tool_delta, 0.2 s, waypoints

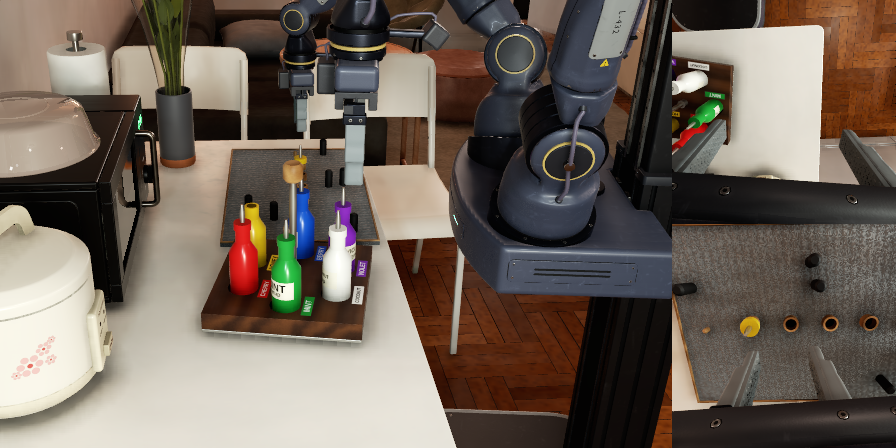R -64 596 1701, 1 100 0, 14 -1 -99, 46. L 30 364 926, 0 100 0, -3 0 -100, 110. Base. Camera 1474, 1 44 90, 100 -2 0

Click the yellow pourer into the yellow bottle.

R504460530500500495500 L500500500 B500500500
